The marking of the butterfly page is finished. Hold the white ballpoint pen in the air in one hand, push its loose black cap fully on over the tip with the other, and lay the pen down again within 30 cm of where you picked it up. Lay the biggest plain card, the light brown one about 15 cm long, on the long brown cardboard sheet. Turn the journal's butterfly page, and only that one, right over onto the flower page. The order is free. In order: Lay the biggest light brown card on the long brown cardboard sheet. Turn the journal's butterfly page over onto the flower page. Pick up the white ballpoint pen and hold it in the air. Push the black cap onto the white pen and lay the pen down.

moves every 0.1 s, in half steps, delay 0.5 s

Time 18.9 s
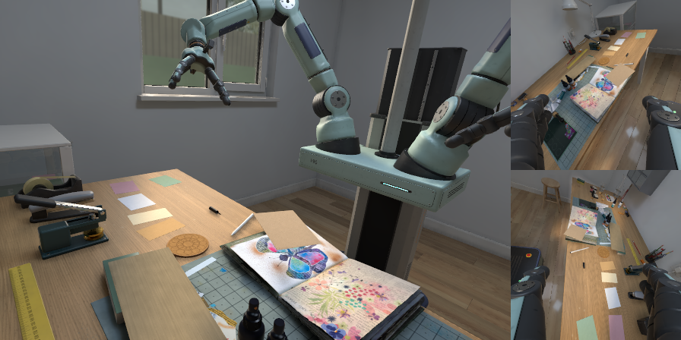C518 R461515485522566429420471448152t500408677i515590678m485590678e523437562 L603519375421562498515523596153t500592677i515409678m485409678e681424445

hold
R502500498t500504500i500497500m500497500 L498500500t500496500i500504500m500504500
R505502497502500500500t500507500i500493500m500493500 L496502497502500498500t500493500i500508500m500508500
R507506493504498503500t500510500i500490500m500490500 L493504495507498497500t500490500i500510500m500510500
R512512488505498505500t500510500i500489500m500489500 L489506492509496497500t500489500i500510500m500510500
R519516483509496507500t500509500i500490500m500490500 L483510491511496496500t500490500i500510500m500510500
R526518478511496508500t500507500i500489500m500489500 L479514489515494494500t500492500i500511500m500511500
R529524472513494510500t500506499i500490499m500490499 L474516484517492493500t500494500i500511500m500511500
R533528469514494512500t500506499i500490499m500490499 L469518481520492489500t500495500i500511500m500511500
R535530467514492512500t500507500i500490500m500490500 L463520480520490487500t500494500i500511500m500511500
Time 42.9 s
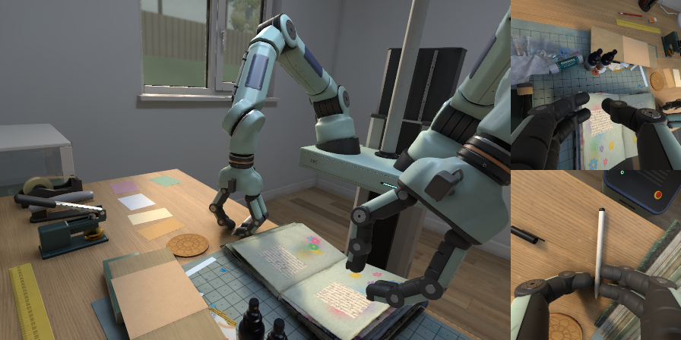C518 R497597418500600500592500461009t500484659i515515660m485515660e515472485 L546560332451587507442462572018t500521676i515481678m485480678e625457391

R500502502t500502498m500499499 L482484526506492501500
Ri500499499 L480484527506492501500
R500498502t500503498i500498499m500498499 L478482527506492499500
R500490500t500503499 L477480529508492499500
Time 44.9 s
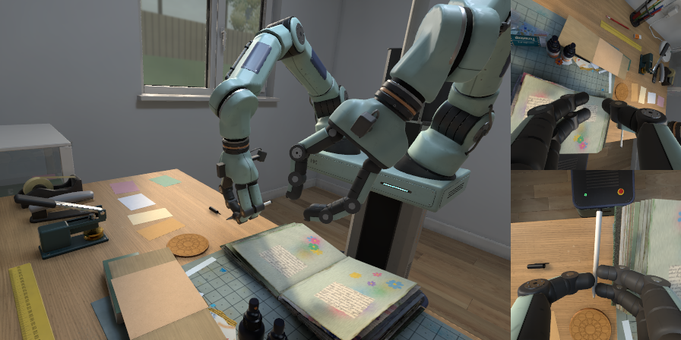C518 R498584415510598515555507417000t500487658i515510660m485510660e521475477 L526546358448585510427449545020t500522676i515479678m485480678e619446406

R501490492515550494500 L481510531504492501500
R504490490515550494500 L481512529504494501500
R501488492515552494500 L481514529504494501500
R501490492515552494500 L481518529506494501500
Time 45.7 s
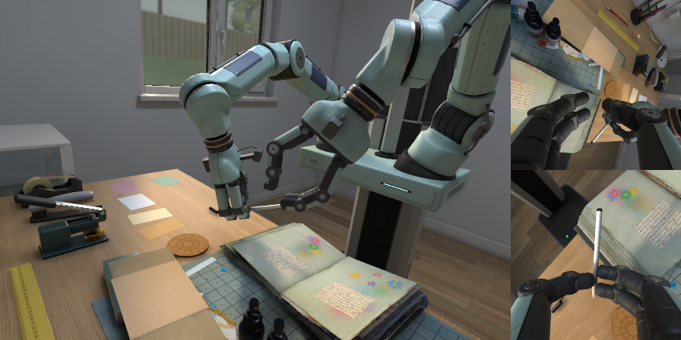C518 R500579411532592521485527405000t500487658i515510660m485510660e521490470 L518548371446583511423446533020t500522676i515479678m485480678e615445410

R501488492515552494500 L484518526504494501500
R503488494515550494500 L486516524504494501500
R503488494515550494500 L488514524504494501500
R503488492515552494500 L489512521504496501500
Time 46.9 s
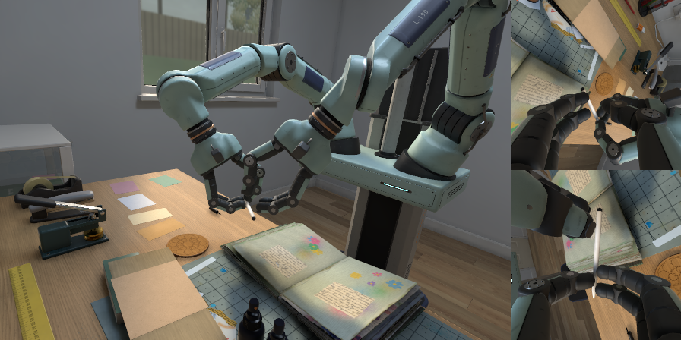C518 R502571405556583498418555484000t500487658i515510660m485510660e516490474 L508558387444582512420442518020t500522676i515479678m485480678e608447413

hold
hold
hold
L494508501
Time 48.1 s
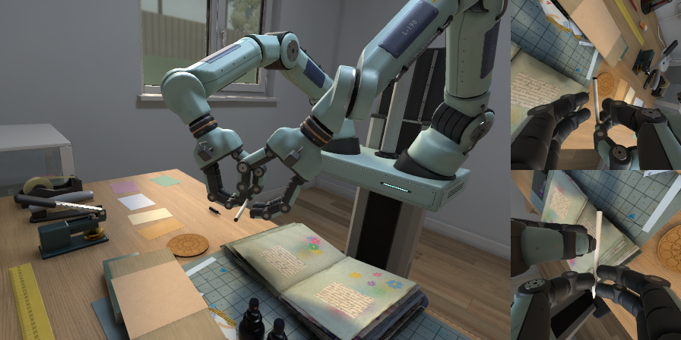C518 R503569403556582488420558517000t500487658i515510660m485510660e517483476 L504563389444582512420442518020t500522676i515479678m485480678e605449413

Lt500499500i500501500m500501500
Lt500496500i500504500m500505500
hold
Lt500496500i500504500m500505500
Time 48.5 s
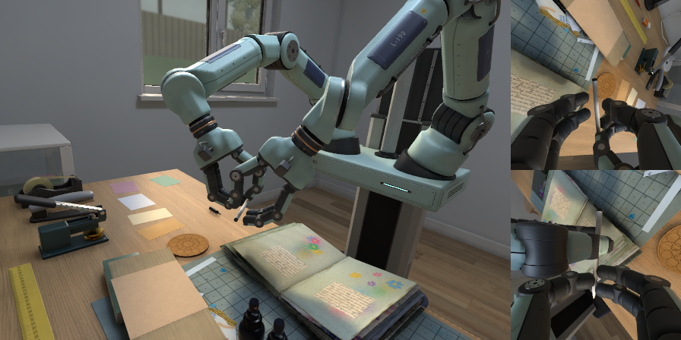C518 R503569403556582488420558517000t500487658i515510660m485510660e517483476 L502567389444582512420443518020t500522676i515479678m485480678e601453412

Lt500496500i500504500m500505500
Lt500496500i500504500m500505500
Lt500496500i500504500m500505500
Lt500496500i500505500m500505500
Lt500501500m500500499
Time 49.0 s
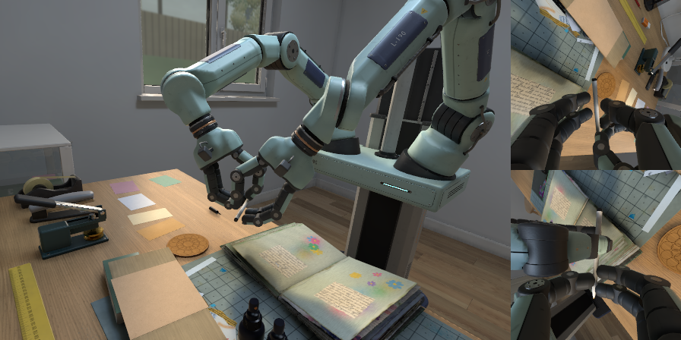C518 R503569403556582488420558517000t500487658i515510660m485510660e517483476 L502567389444582512420443518013t500518676i515482678m485484678e601452412

Lt500499499i500501500m500502499
Lt500489495i500506497m500509496
L500500500t500479491i500513494m500516494
Lt500474487i500518491m500520491
hold
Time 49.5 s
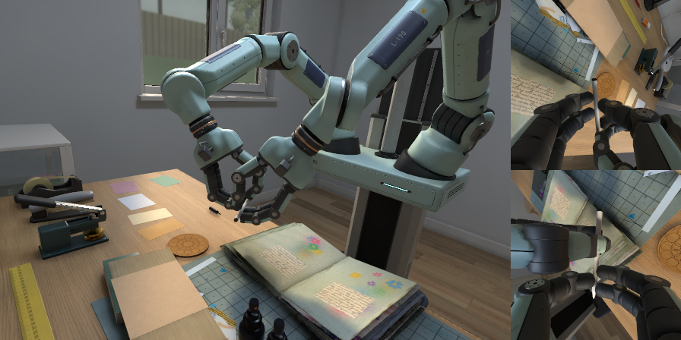C518 R503569403556582488420558517000t500487658i515510660m485510660e517483476 L502567389444582512420443518005t500515677i515487678m485488679e601452412

Li500519491m500521490
hold
R500500500500502500500
hold
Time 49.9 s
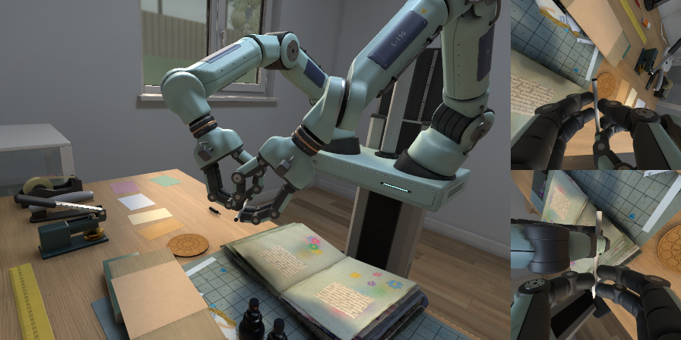C518 R503569403556582488420558517000t500487658i515510660m485510660e517483476 L502567389444582512420443518002t500513676i515488678m485489678e601452412

hold
Rt500503499i500497499
Rt500501500i500499500m500499500
Rt500499500i500501500m500501500
hold
Rt500499500i500502500m500501500
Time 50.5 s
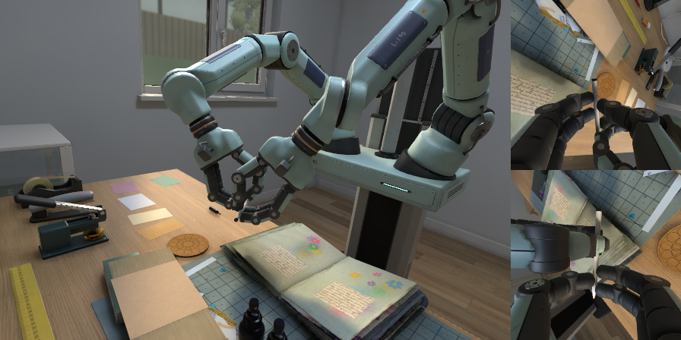C518 R503569403556582488420558518000t500487658i515510660m485510660e517482476 L502567389444582512420443518001t500513676i515489677m485489678e601453412

Rt500498500i500502500m500502500
Rt500496500i500504500m500504500
Rt500494500i500507500m500507500
hold
Rm500505500
Ri500502500
Rm500501500
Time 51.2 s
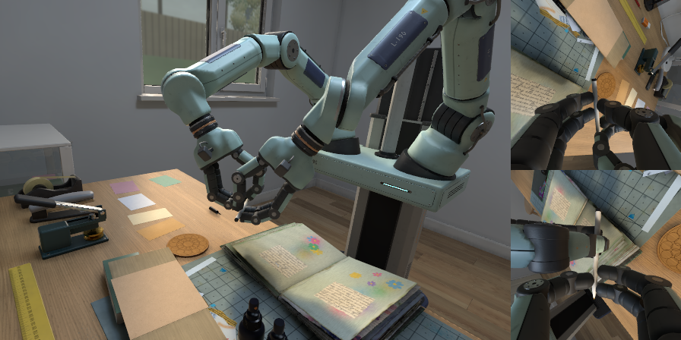C518 R503569403556582488420558518004t500485659i515511660m485511660e517482476 L502567389444582512420443518001t500512676i515489677m485489678e601452412

R500496502i500501500m500501500
R493488503t500497500i500504500m500504500
R485478504500498502500
R474474512499494504500t500497500m500503500
R468478523499486508500
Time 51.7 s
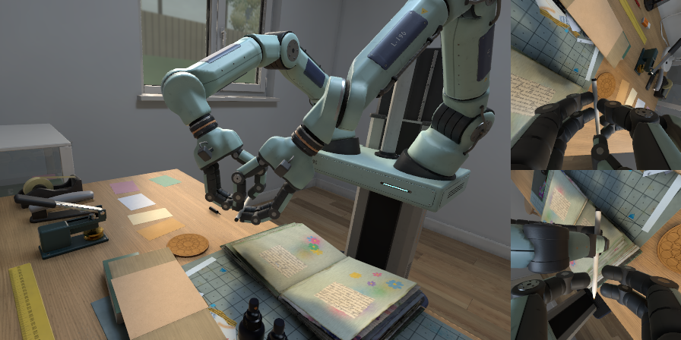C518 R503569403556582488420558518016t500480659i515518660m485518660e517482476 L502567389444582512420443518001t500512676i515489677m485489678e601452412

R465498541495474517500
R467520556492462525500
R468532562491456529500e516454513
R468536564493454531500
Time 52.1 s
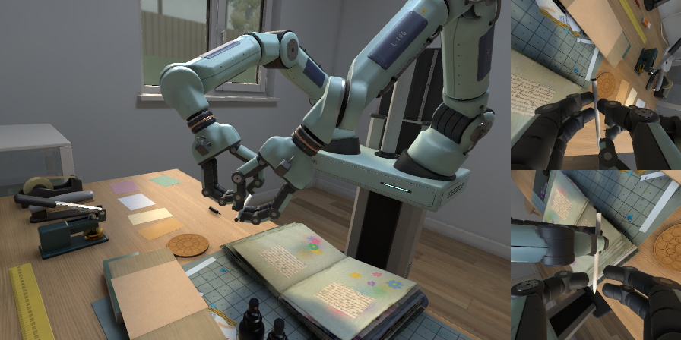C518 R501566404556582488419557517022t500477659i515521660m485522660e517482477 L502567389444582512420443518001t500512676i515489677m485489678e601452412

R470538564493454531500
R470538566493454531500
R470536566493454531500
R470536564493454531500
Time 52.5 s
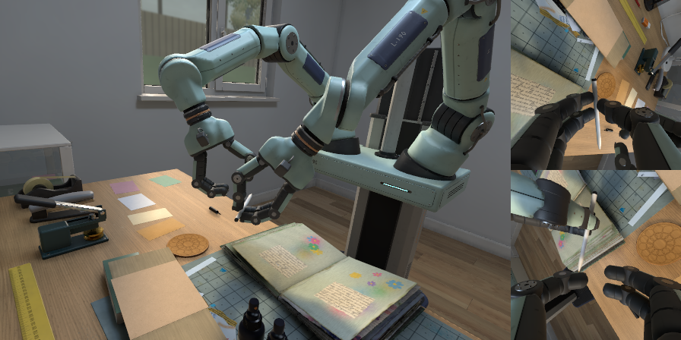C518 R493567414545589495411545496023t500477659i515522660m485522660e517477480 L502567389444582512420443518001t500512676i515489677m485489678e601453412

R470534560493456529500
R473530555494462527500
R482522540495472521500
R490514525498482514500
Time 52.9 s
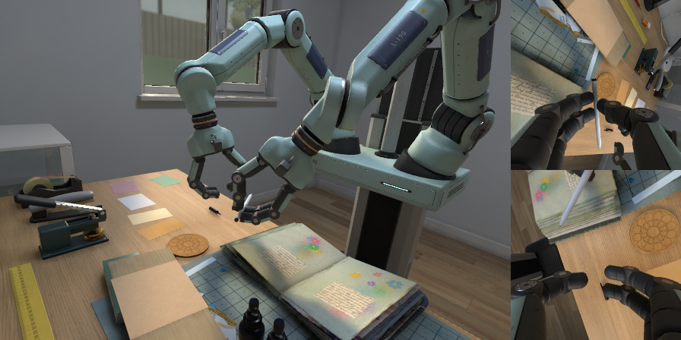C518 R486576428525597501410523463023t500477659i515522660m485522660e520467484 L502567389444582512420443518001t500512676i515489677m485489678e601452412

R494506511
hold
hold
R500500500500500500500
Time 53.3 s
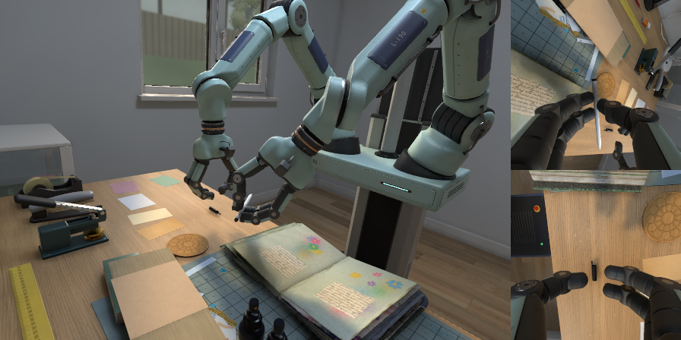C518 R480583440504600500422504437023t500477659i515522660m485522660e522458491 L502567389444582512420443518001t500512676i515489677m485489678e601452412

R500502500
R500512502
R502524502
R502538502
R502544502500498500500
R500540502
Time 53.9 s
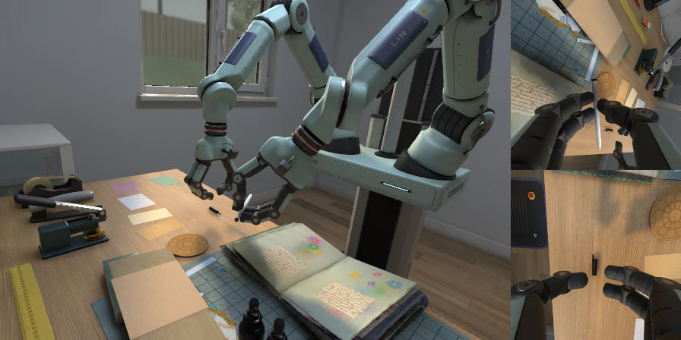C518 R478584442500600500426500433023t500477659i515522660m485522660e523456492 L502567389444582512420443518001t500512676i515489677m485489678e601452412

R502530502
R500520500
R502516500t500503500i500498500m500498500
Rt500506500i500495500m500495500
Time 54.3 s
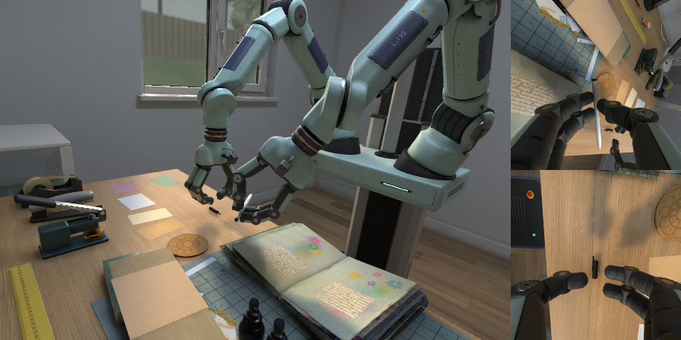C518 R479589442500600500426500433023t500477659i515522660m485522660e522459491 L502567389444582512420443518001t500512676i515489677m485489678e601452412

R500502500t500506500
Ri500495500m500495500
Rt500503500i500495500m500495500
Ri500495500m500495500
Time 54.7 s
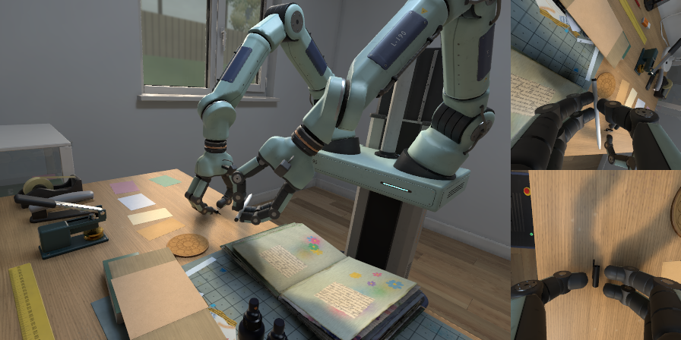C518 R479596443500600500426500432023t500477659i515522660m485522660e520462489 L502567389444582512420443518001t500512676i515489677m485489678e601452412

Rt500503500i500495500m500495500
Rt500503500i500495500m500495500
Rt500499500i500500501m500500501
Rt500502498i500498499m500498499
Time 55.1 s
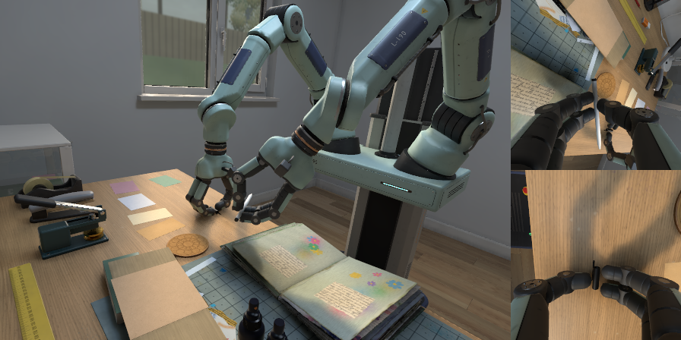C518 R479597443500600500426500432013t500482658i515517660m485518660e519463488 L502567389444582512420443518001t500512676i515489677m485489678e601452412

R500500500
R500490500t500504498i500497498m500497498
R500478500
R502466498500502500500
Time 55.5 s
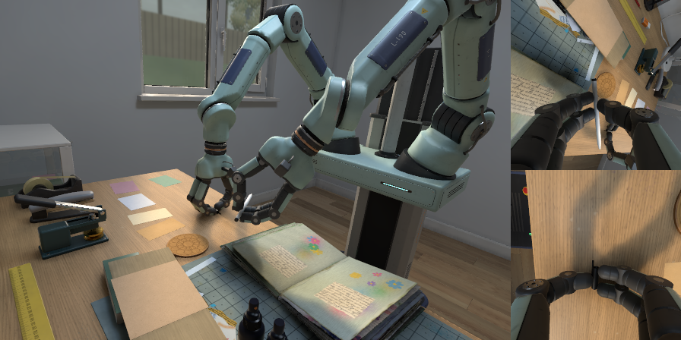C518 R479597443500600500426500432006t500484659i515512660m485512660e519463488 L502567389444582512420443518001t500512676i515489677m485489678e601452412

R505460497501504496500t500504498i500497499m500497499
R513460492500512490500t500505498i500496499
R522462487500520484500
R535466483501530478500t500506497i500495498m500496498
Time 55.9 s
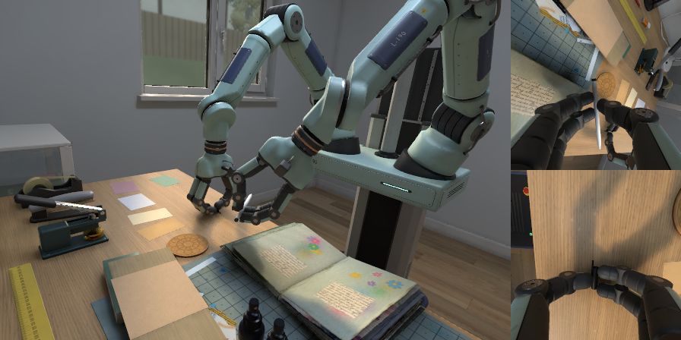C518 R479595443500600500426500432005t500484658i515512660m485512660e520462489 L502567389444582512420443518001t500512676i515489677m485489678e601452412

R542468478500538472500
R546470477501542468500t500507496i500495497m500494498
R546470475499542467500
R548470475499542467500t500508495i500494497
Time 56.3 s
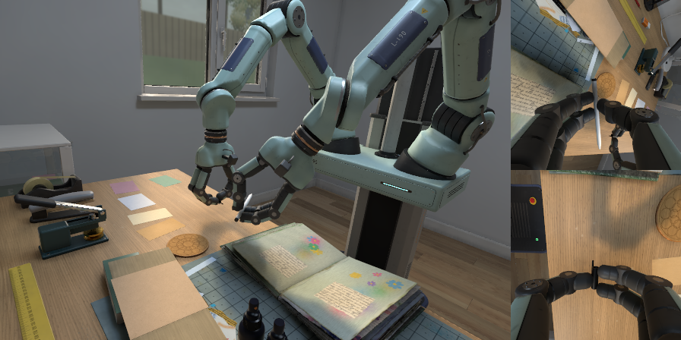C518 R481587442505600500422503437005t500485659i515512660m485512660e521459491 L502567389444582512420443518001t500512676i515489677m485489678e601452412

R548470477501542468500
R546470477501542468500t500509494i500494497m500494497
R546470475499542469500
R544472476498538471500t500510494i500493497m500493497
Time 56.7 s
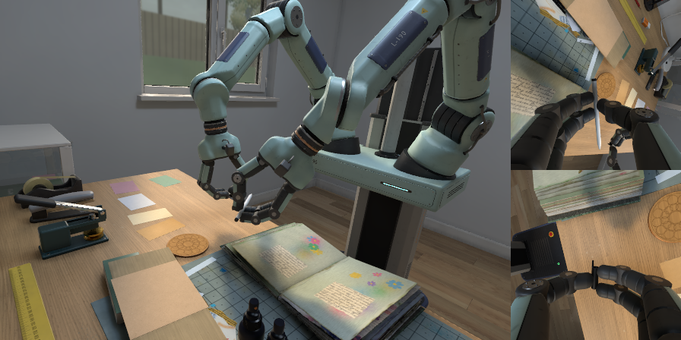C518 R490580437524597496411521460004t500485659i515511660m485511660e520459492 L502567389444582512420443518001t500512676i515489677m485489678e601452412

R538476476500534474500
R521484469499524482500t500511493
R508492463500512490500
R501498466499504496500t500512492i500492496m500492496
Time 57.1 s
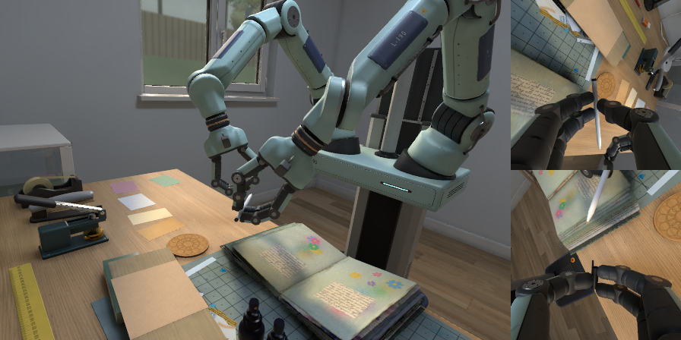C518 R501574431543589486410542489004t500485659i515511659m485511660e518459495 L502567389444582512420443518001t500512676i515489677m485489678e601452412

R498500473
R496500485t500513492
hold
Rt500514490i500491495m500491495
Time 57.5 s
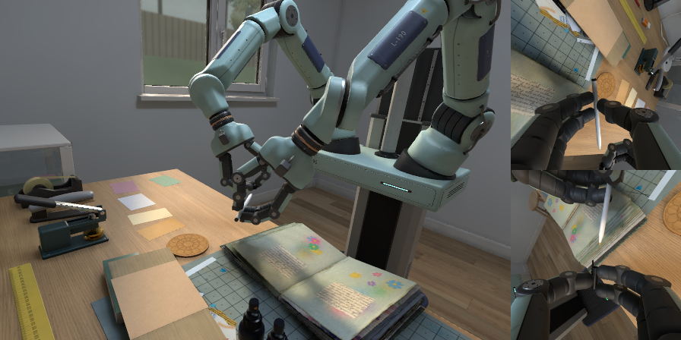C518 R508569425552582475417555508003t500485659i515510659m485511660e517458496 L502567389444582512420443518001t500512676i515489677m485489678e601452412

hold
R500500500
R499502494t500515490i500490495m500490495
R498506490
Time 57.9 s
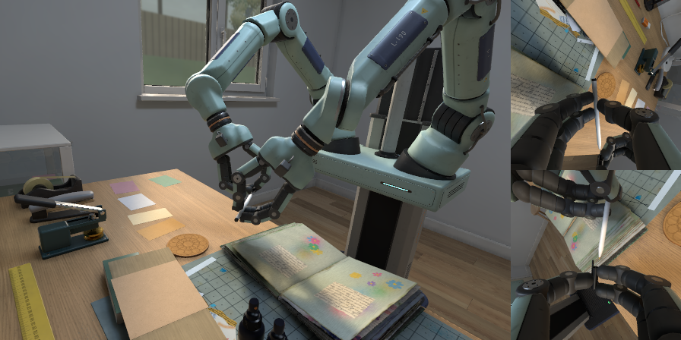C518 R507569420553581475418556508003t500485659i515510659m485511659e516461494 L502567389444582512420443518001t500512676i515489677m485489678e601452412

R496506485t500516488i500489494m500489494
R496506485
R497502483 Lt500477488
R497502483
R496500485
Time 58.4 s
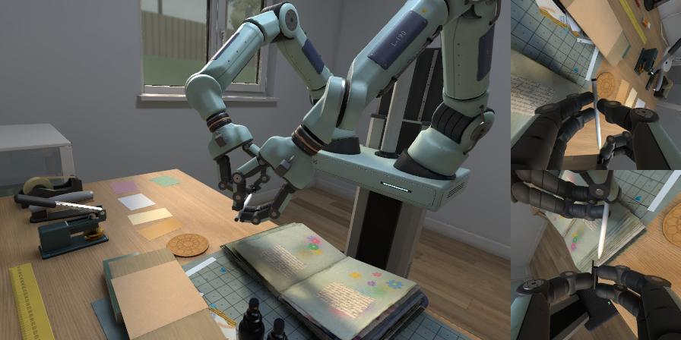C518 R507569419553581474418556508003t500485659i515510659m485511659e516461493 L502567389444582512420443518001t500512676i515489677m485489678e601452412

R496500489
R497498491
R499498494
R499498496
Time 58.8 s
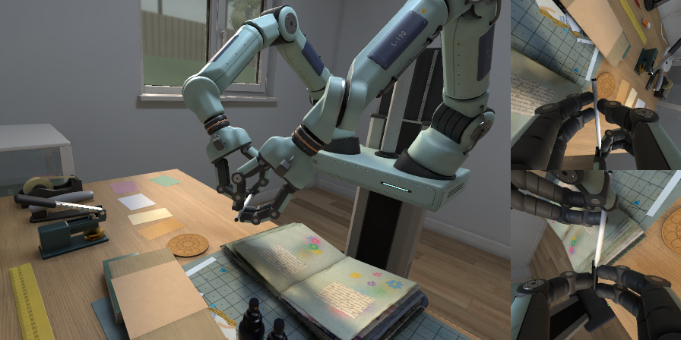C518 R506570416553581475418556508003t500485659i515510659m485511659e516464491 L502567389444582512420443518001t500513676i515489677m485489678e601452412

R498496498
R500496498
R500494498502498500500
R499496496510498498500
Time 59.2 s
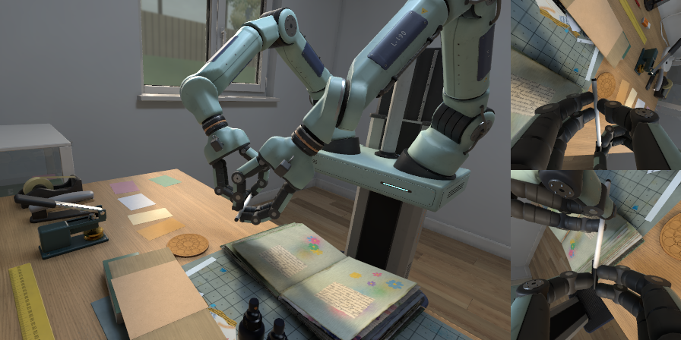C518 R505570414553581475418556508003t500485659i515510659m485511659e516466489 L502567389444582512420443518001t500513676i515489677m485489678e601452412

R499500494515500496500
R501502496510500498500
R500500500
hold
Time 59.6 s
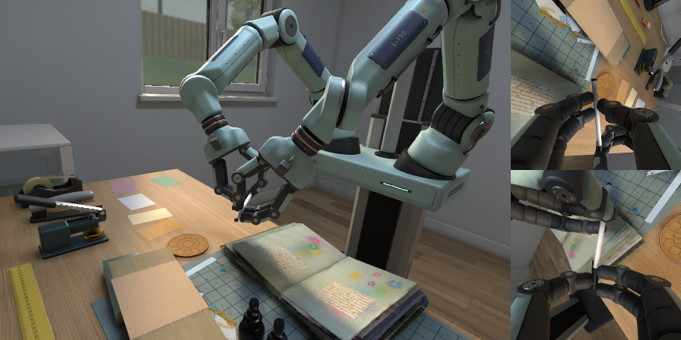C518 R505570413553581475418556508003t500485659i515510659m485511659e516466489 L502567389444582512420443518001t500513676i515489678m485489678e601452412

hold
R499500494506500499500
R498498490512500498500
R498500488512500498500 Li500520490m500520491
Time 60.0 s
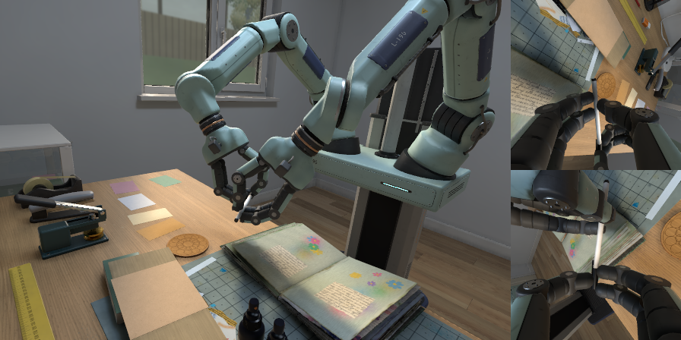C518 R505570412555582481419557512003t500485659i515510659m485511659e517469485 L502567389444582512420443518001t500513676i515489678m485489678e601452412

R498500490509500497500t500517488i500489495m500489495
R500500490
R498500490
R498500488
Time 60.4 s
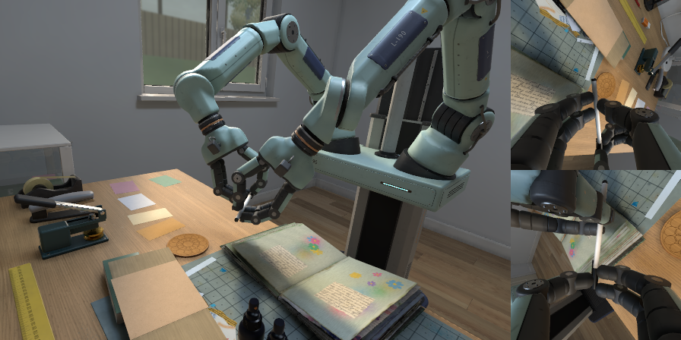C518 R505569412555582484419557513003t500485659i515510659m485511659e517470485 L502567389444582512420443518001t500513676i515489678m485490678e601452412

R498498486
R498498486
R498498486
hold
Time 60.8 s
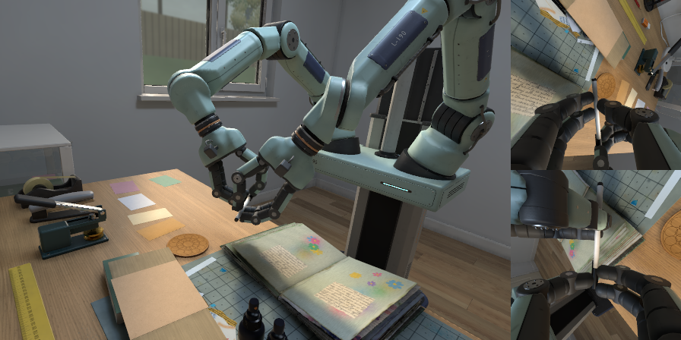C518 R505569410556582488420557517003t500485659i515510660m485511660e517475481 L502567389444582512420443518001t500513676i515489677m485489678e601452412

hold
hold
R502496498t500517487
R503496505
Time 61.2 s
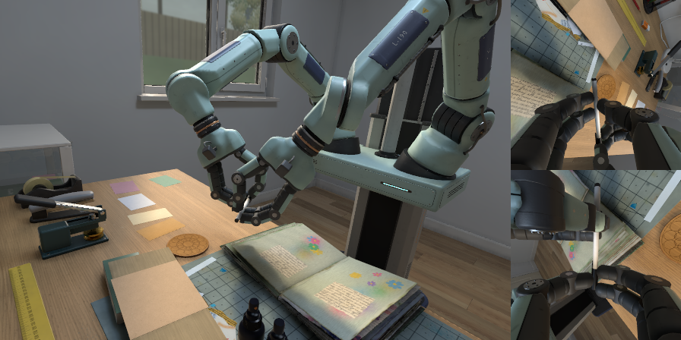C518 R504570408556582488420557517003t500485660i515510660m485510660e517477479 L502567388444582511420443517001t500513676i515489677m485489678e601452412

R503498509
R503498509
R501500506
hold
hold
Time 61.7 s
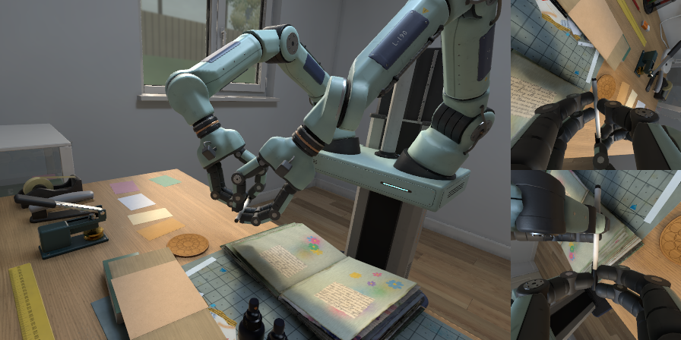C518 R504570408556582488420557517003t500485660i515510660m485510660e517478479 L502567388444582511420443517001t500513676i515489677m485489678e601452412

hold
Rt500518486m500490495 Lt500488495i500510496m500511496
Lt500501500i500501500m500501500
Li500499500m500499500
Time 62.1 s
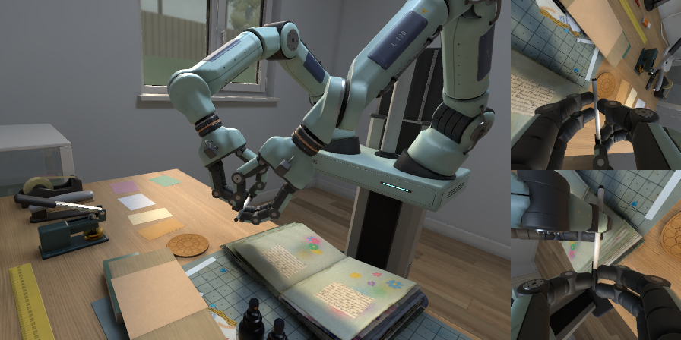C518 R505569410556582488420557516003t500485660i515510660m485510660e517476480 L502567389444582512420443518001t500513676i515489677m485489678e601452412

hold
Lt500500499i500499499m500499499
Li500499499
Lt500505500i500495500m500495500
Lt500506500i500494500m500493500
Li500496501m500494500
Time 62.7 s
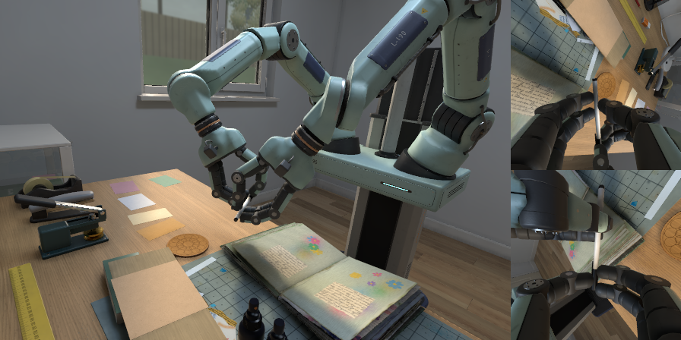C518 R504569410556582488420557517003t500485659i515510660m485510660e517476480 L502567389444582512420443518005t500515676i515487678m485488679e601452412

Lt500502501m500497500
L504494499t500502501i500497501m500497500
L510486498t500505500i500494500m500494500
R499502506501500504500 L521470495t500506500i500493500m500494500
R496506516503500509500 L532454491
R489514533503500517500 L544444478496498497500
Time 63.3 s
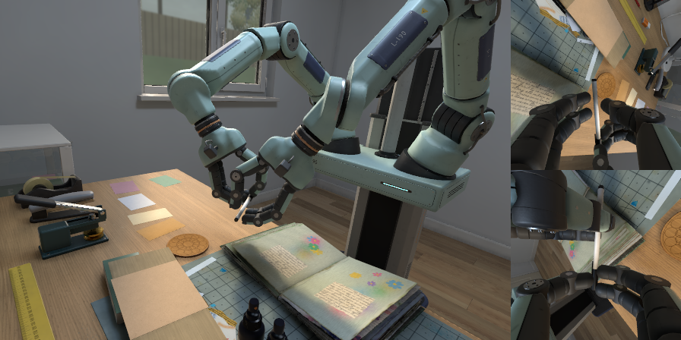C518 R505569410556582488420557516003t500485660i515510660m485510660e517476480 L502567389444582512420443518016t500520676i515482677m485482678e601452412

R482526554506500527500 L554446464493494495500
R475534569507502535500 L558448450489492494500
R472538577508502540500 L560452440485490492500
R471540581510500540500 L558456438485490492500
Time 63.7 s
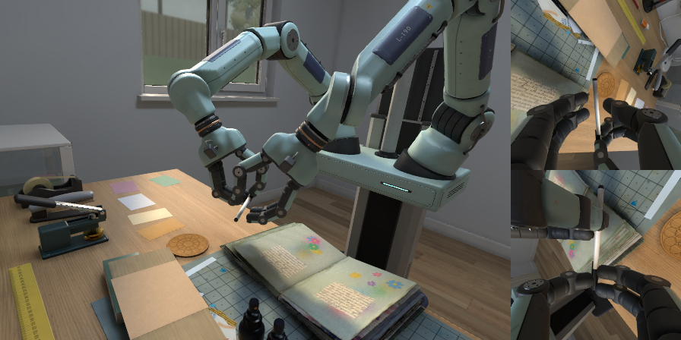C518 R504570410555582488419557517003t500485660i515510660m485510660e517475481 L504564389444582512420443518026t500525677i515477678m485477678e603450412

R471542581510500542500e557454499 L551462443487490492500
R475540573510500540500e556466492 L542470452489492494500
R479536559509500534500e544480489 L529480468491494495500
R483534544507500523500e529494484 L515490484
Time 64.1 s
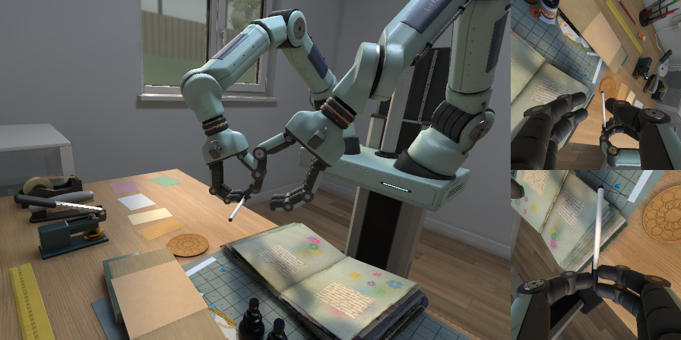C518 R500575420540591491411541519003t500485660i515510660m485510660e522465484 L515552381445584506418445518030t500527677i515474678m485475678e612441417

R490534525504500515500
R496532512 L500500498
R499528504t500518485i500490495m500491496
R500526502
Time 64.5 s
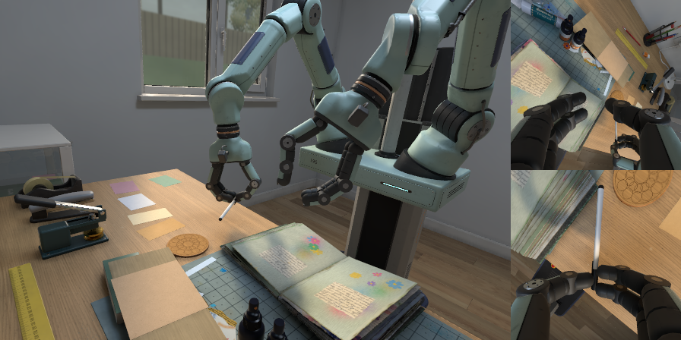C518 R494584437512599497403513521003t500485660i515510660m485510660e532455485 L526544369449586494415451517030t500527677i515474678m485475678e618436422

R500522500
R500516500
hold
hold
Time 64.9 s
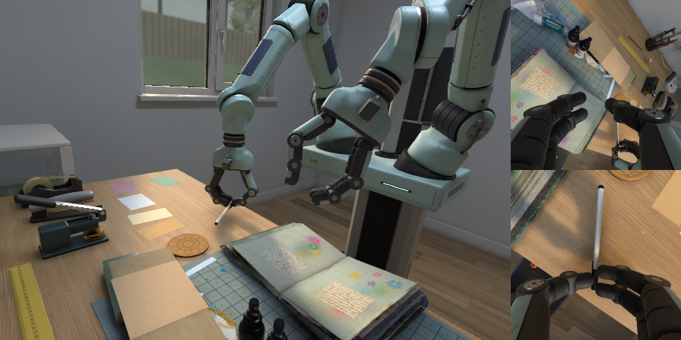C518 R491591443500600500402500521003t500485660i515510660m485510660e536455482 L528543367451587492414453516030t500527677i515474678m485475678e618435423

hold
Rt500514490i500492497m500493497
Rt500505497i500497499m500497499
Rt500499500i500500501m500500501
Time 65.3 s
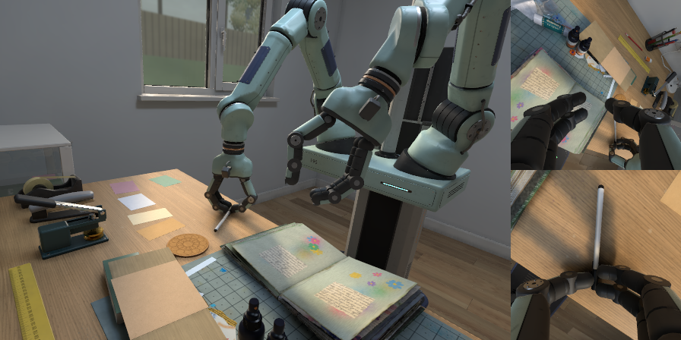C518 R491596444500600500402500521003t500485659i515510660m485510660e534458480 L528543367451587492413453517030t500527677i515474678m485475678e618435423

Ri500501500m500501500
Rt500499500
Rt500499499i500501499m500502499
Rt500497500i500503500m500503500
Rt500493500i500508500m500508500
